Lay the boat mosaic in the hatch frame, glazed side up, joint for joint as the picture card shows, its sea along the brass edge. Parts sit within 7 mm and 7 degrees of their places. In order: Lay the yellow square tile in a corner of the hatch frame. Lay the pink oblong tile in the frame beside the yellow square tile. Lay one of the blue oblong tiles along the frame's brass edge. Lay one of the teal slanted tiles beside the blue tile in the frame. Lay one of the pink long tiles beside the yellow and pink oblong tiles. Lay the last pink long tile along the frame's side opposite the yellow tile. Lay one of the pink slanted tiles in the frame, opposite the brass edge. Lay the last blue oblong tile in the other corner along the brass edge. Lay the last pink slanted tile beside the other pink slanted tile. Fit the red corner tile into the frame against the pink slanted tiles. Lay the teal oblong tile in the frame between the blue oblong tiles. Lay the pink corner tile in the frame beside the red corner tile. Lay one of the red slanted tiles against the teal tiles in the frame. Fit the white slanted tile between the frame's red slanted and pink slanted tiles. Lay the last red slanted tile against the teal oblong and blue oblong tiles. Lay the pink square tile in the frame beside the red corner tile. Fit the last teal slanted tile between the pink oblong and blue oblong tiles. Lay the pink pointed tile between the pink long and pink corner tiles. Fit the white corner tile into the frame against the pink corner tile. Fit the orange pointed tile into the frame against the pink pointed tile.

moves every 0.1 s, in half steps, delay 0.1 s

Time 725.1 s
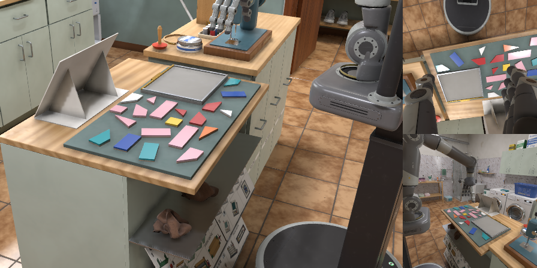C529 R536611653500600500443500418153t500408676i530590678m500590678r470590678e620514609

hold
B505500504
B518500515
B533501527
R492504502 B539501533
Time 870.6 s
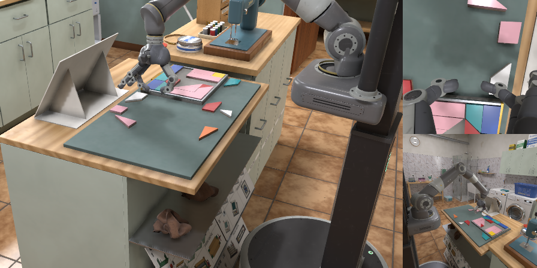C529 R467678649501599486407506537044t500465658i530624657m500533660r470623659e542554627

R428522539523500507500r500502498
R437520530518500505500r500501499
R462512518
R487504506504500505500e495506489
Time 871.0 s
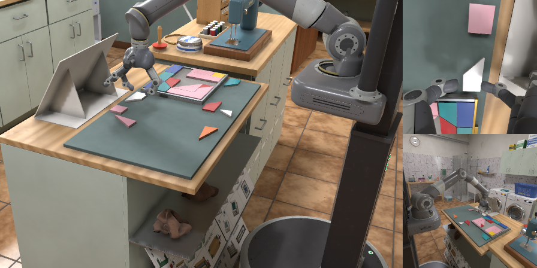C529 R452683657497600501407497537044t500465658i530624657m500533660r470625656e535565624

hold
hold
R501514502500502500500
R501526502
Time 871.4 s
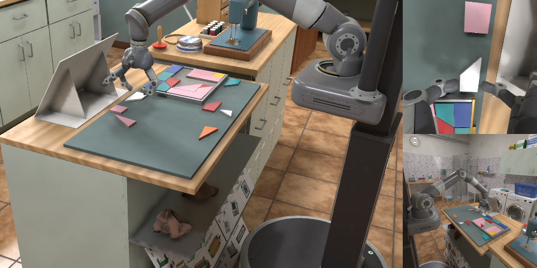C529 R451683657496600502407495537044t500465658i530624657m500533660r470625656e534566623

R501524502500502500500
R502516499
hold
R500502500
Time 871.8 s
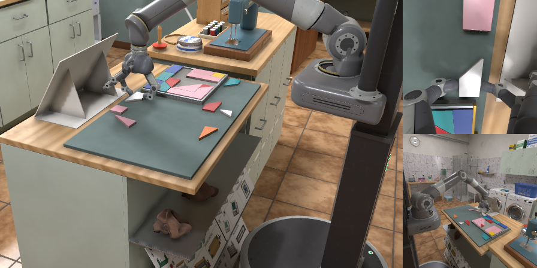C529 R452688657496600502408496538044t500465658i530624657m500533660r470625657e533568623

hold
hold
Rt500506499m500496500
Rt500507499m500489500
Rm500490500
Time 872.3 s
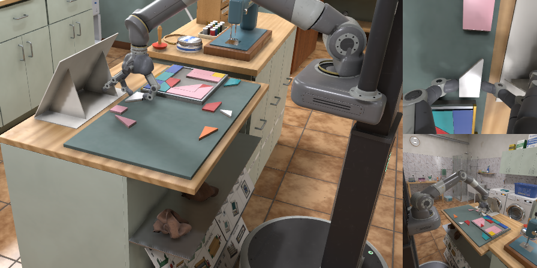C529 R452688657496600502408496538041t500467658i530624657m500531660r470625657e533568623

Rt500500499m500499500
Rt500502499i500496503m500498498r500496504
Ri500493506r500493506
Ri500492506r500493506
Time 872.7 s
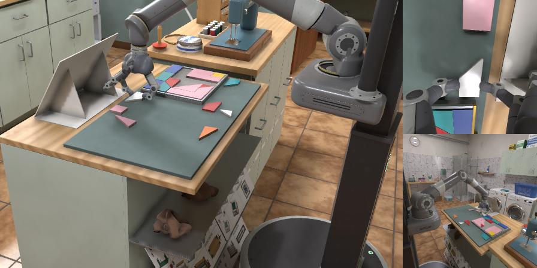C529 R452688657496600502408496538038t500468658i530622659m500529660r470624658e533568623

Ri500493505r500495504
Ri500493505r500495504
hold
Ri500496503r500496503
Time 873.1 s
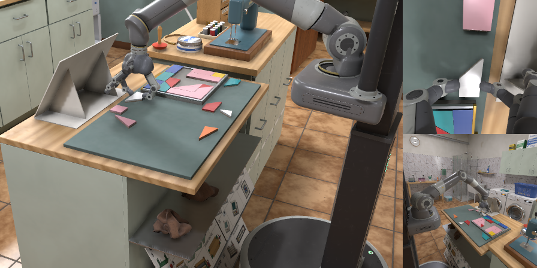C529 R452688657496600502408496538038t500468658i530614665m500530660r470616664e533568623

R500500500
R500498500
R500496500
Ri500499501m500496498r500498501
R501494502
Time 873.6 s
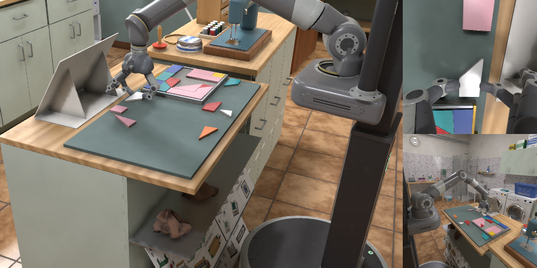C529 R452687657496600502408496538038t500468658i530611667m500530660r470614666e533568623

R508492498
R545486487r500498501
R586480476
R606474471
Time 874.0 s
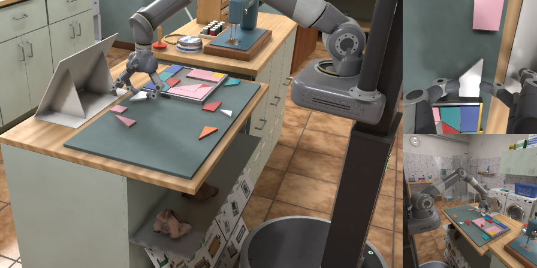C529 R458686656496600502408496538038t500468658i530610668m500529660r470611668e535563622

R606476471
R602480477
R602482482
R602482486
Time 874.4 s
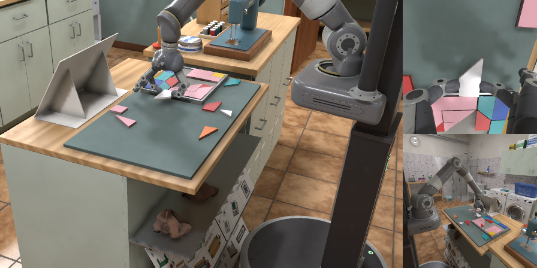C529 R482681650495600502408494538038t500468658i530610668m500529660r470610668e548545618

R600482487
R592486493
R585490501
R580494506
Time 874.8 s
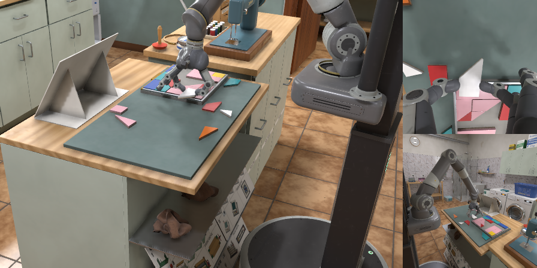C529 R503677648495600502408495538038t500468658i530610668m500529660r470610668e561533617

R575494508
R565496511
R553498514
R544500521
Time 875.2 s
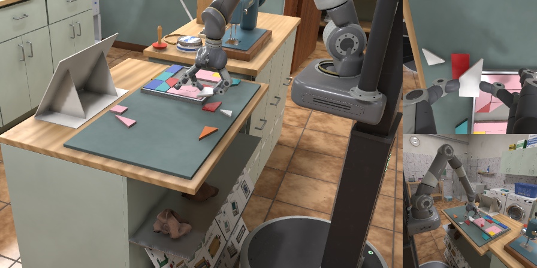C529 R519676650495600502408495538038t500468658i530610668m500529660r470610668e570527619

R534498524
R526500527
R517500532
R506502535
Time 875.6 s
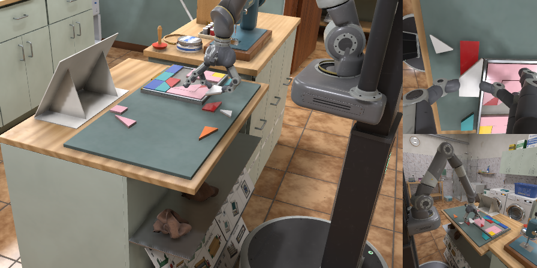C529 R526676656496600502408495538038t500468658i530610668m500529660r470610668e574525622

R497502539e488508512
R489502541
R481502543
R467504547
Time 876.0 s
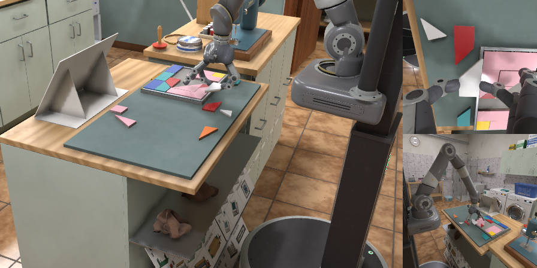C529 R524677664496600502408496538038t500468658i530610668m500529660r470610668e572527626

R456504548
R449504547
R445504547
R434506547
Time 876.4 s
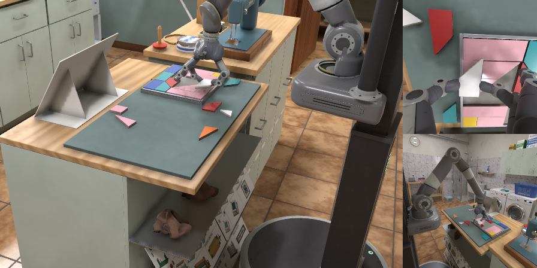C529 R514678675496600501408496538038t500468658i530610668m500529660r470610668e565532631

R424506545
R420506545
R424504541
R455502526
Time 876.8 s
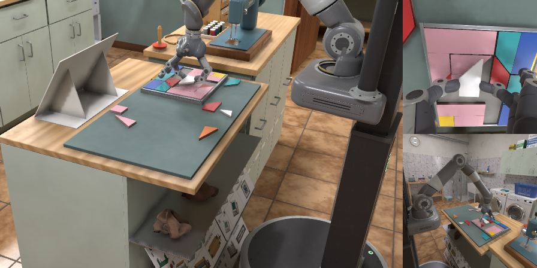C529 R498679685497600501408497538038t500468658i530610668m500529660r470610668e556541636

R486500507
hold
R502498499
hold
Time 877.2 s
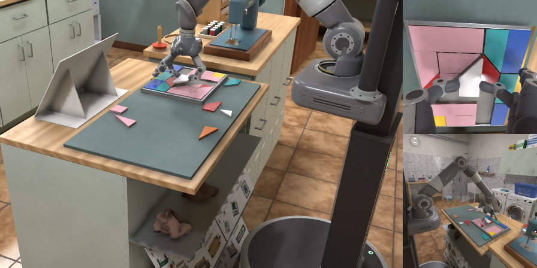C529 R494679687496600502408496538038t500468658i530610668m500529660r470610668e553545638

R500504500501498502500
R500508500502498504500
R500512500
R502514499
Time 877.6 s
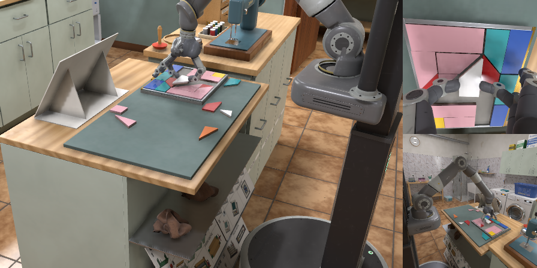C529 R494681687495600502408494538038t500468658i530610668m500529660r470610668e553545638

R502514499
R500512500
R496506495
R492502493
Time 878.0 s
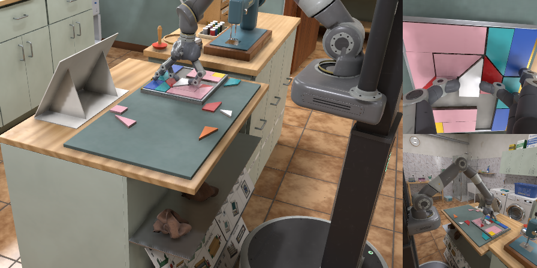C529 R494684687495600502408494538038t500468658i530610668m500529660r470610668e552546639

R493500495
hold
R499500498
hold
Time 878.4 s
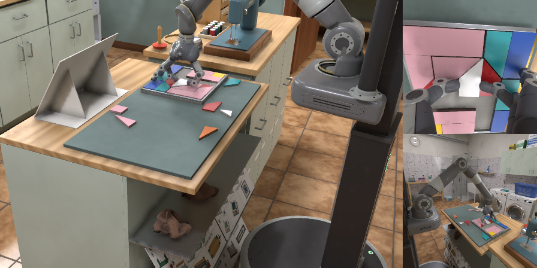C529 R493684686495600502408494538038t500468658i530610668m500529660r470610668e551546638

hold
hold
Rm500498500
Rt500499500m500499500
Rt500498500m500502500
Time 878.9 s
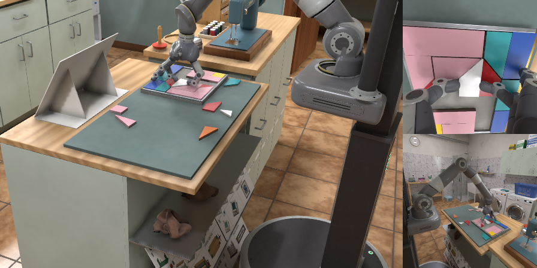C529 R493684686495600502407494538038t500468658i530610668m500529660r470610668e551546638

Rt500497500m500503500
hold
hold
hold
Rt500499500
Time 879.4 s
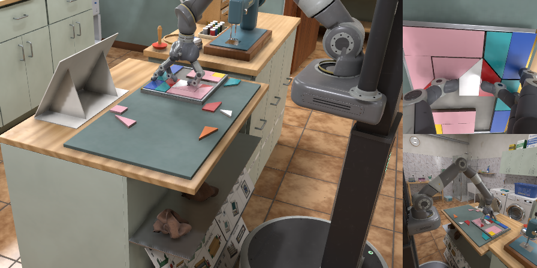C529 R493684686495600502408494538043t500466658i530610668m500532660r470610668e551546638

R501498502
R501496502
R506486495497498499500i500505497r500505497
R515472481i500509493r500510493
R528464466495500498500i500511492r500511492
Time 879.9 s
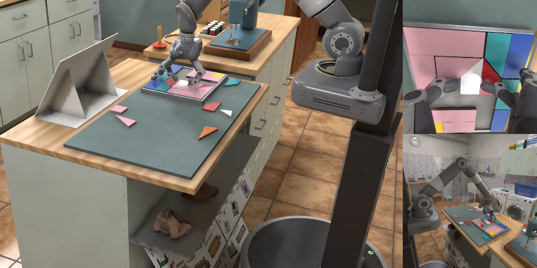C529 R494681685495600501407495537044t500465658i530613667m500532660r470612667e552546638

R541464451489500496500i500509493r500509493
R551474440487500495500i500506495r500506495e534462479
R560484431487500495500i500503497
R564492425484500494500t500501500r500502498
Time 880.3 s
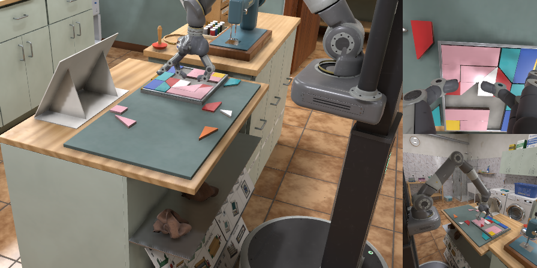C529 R503675673497600494407499537044t500465658i530623659m500532660r470623659e560537634

R567496423483500493500i500504496
R568500425483502493500
R566500424482502495500
R566500424482500495500
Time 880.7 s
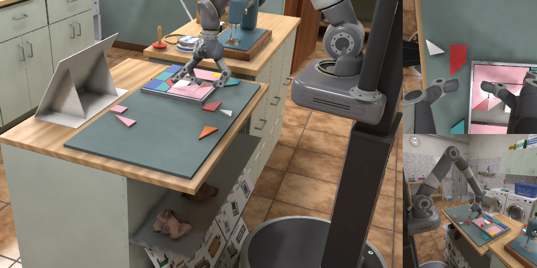C529 R518674656500598483408507537043t500466658i530621660m500532660r470624657e568530631

R567502423483500493500
R567502423483502493500
R566500424484502494500
R561500428484502494500
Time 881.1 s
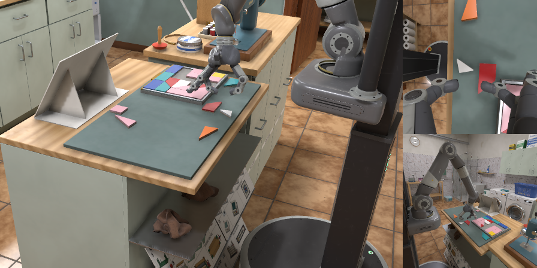C529 R533674639504596471408515537043t500466658i530622660m500532660r470624657e575525630

R556500436484502494500
R544502448487502495500
R534500464492502497500
R520500477495500498500
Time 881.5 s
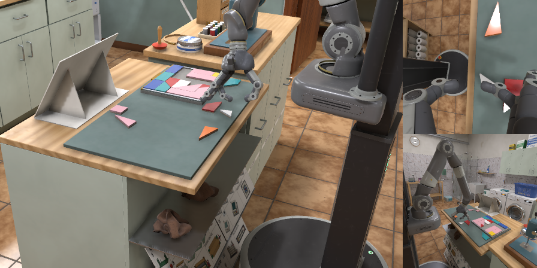C529 R544674625506592462409521537043t500466658i530622660m500532660r470624657e580523628

hold
hold
hold
hold
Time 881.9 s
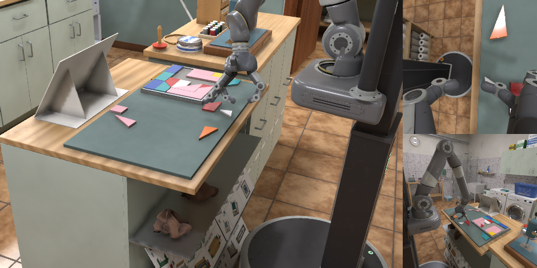C529 R546674623507592461409522536043t500466658i530622660m500532660r470624657e580523628

R501516502
R503532501
R507536497
R510532493
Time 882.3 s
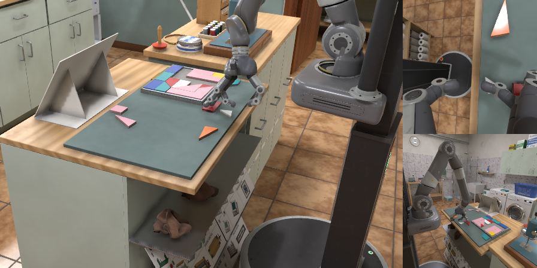C529 R546679623507592460409522536043t500466658i530622660m500532660r470625657e577524630

R507522492
R501516493
R496510491
R495508485r500494506
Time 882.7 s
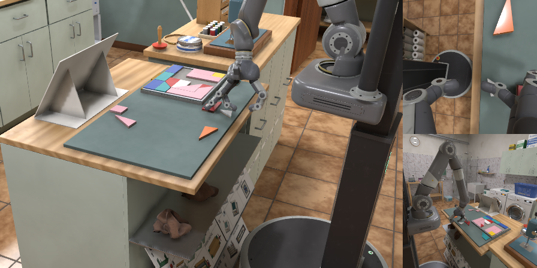C529 R547681622503593463409518537043t500466658i530622660m500532660r470630652e577525631

R490508474
R487506464r500492508e470514488
R486506458
R486502462r500487513
